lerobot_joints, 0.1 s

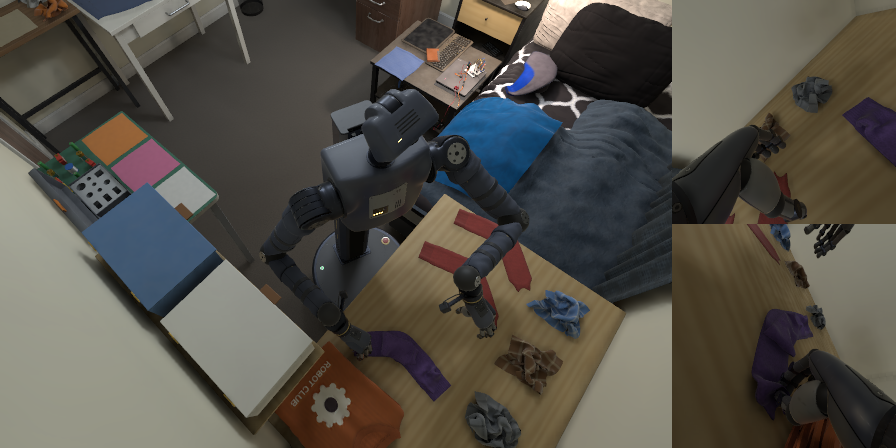R joints -13 29 -6 121 34 -59 -36, 425 -231 -4, 27 -16 -95, 66 75 6, 0, tips 17 44 121, 21 59 125, 4 59 125, -13 54 122, -28 56 109. L joints 51 32 -63 115 24 -100 77, 516 119 122, 0 0 -100, -97 -26 0, 80, tips 15 1 125, 21 -94 126, 4 -94 125, -13 -94 122, -28 -94 107. Torso joints 720. Base. Camera 553 -333 1310, -41 15 -90, 41 91 -3
{"right_j1.pos": -13.3, "right_j2.pos": 28.5, "right_j3.pos": -5.8, "right_j4.pos": 121.3, "right_j5.pos": 33.6, "right_j6.pos": -59.0, "right_j7.pos": -36.5, "right_grip.pos": 0, "right_thumb_x.pos": 16.5, "right_thumb_y.pos": 43.8, "right_thumb_z.pos": 121.0, "right_index_x.pos": 20.6, "right_index_y.pos": 59.2, "right_index_z.pos": 125.1, "right_middle_x.pos": 4.0, "right_middle_y.pos": 58.6, "right_middle_z.pos": 124.8, "right_ring_x.pos": -12.6, "right_ring_y.pos": 53.8, "right_ring_z.pos": 121.6, "right_little_x.pos": -27.7, "right_little_y.pos": 56.1, "right_little_z.pos": 109.4, "left_j1.pos": 50.5, "left_j2.pos": 32.1, "left_j3.pos": -63.3, "left_j4.pos": 115.2, "left_j5.pos": 23.6, "left_j6.pos": -100.2, "left_j7.pos": 77.5, "left_grip.pos": 83, "left_thumb_x.pos": 14.7, "left_thumb_y.pos": 1.2, "left_thumb_z.pos": 124.8, "left_index_x.pos": 21.1, "left_index_y.pos": -93.9, "left_index_z.pos": 125.8, "left_middle_x.pos": 4.1, "left_middle_y.pos": -93.9, "left_middle_z.pos": 125.4, "left_ring_x.pos": -12.6, "left_ring_y.pos": -94.4, "left_ring_z.pos": 121.9, "left_little_x.pos": -27.8, "left_little_y.pos": -94.1, "left_little_z.pos": 107.4, "t1.pos": 719.5, "forward.pos": 0.0, "left.pos": 0.0, "turn_left.pos": 0.0}

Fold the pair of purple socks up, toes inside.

{"right_j1.pos": -13.1, "right_j2.pos": 28.4, "right_j3.pos": -6.0, "right_j4.pos": 121.0, "right_j5.pos": 33.5, "right_j6.pos": -59.2, "right_j7.pos": -36.4, "right_grip.pos": 0, "right_thumb_x.pos": 19.4, "right_thumb_y.pos": 66.8, "right_thumb_z.pos": 109.1, "right_index_x.pos": 19.8, "right_index_y.pos": 41.8, "right_index_z.pos": 118.3, "right_middle_x.pos": 4.5, "right_middle_y.pos": 50.1, "right_middle_z.pos": 120.9, "right_ring_x.pos": -12.6, "right_ring_y.pos": 52.7, "right_ring_z.pos": 121.6, "right_little_x.pos": -27.7, "right_little_y.pos": 55.4, "right_little_z.pos": 109.4, "left_j1.pos": 50.6, "left_j2.pos": 32.1, "left_j3.pos": -63.3, "left_j4.pos": 115.0, "left_j5.pos": 23.6, "left_j6.pos": -100.2, "left_j7.pos": 77.4, "left_grip.pos": 83, "left_thumb_x.pos": 14.7, "left_thumb_y.pos": 1.1, "left_thumb_z.pos": 124.8, "left_index_x.pos": 21.1, "left_index_y.pos": -93.2, "left_index_z.pos": 125.8, "left_middle_x.pos": 4.1, "left_middle_y.pos": -93.3, "left_middle_z.pos": 125.4, "left_ring_x.pos": -12.5, "left_ring_y.pos": -94.2, "left_ring_z.pos": 121.9, "left_little_x.pos": -28.1, "left_little_y.pos": -95.8, "left_little_z.pos": 107.2, "t1.pos": 719.3, "forward.pos": 0.1, "left.pos": 0.0, "turn_left.pos": 0.0}
